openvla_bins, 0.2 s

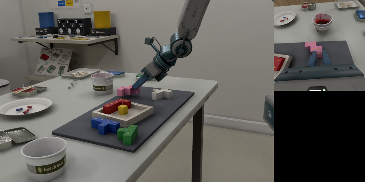R 3 -23 1073, -64 59 49, 41 -28 87, 20. Camera 344, -3 -96 -29

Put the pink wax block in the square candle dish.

128 111 108 128 133 129 33
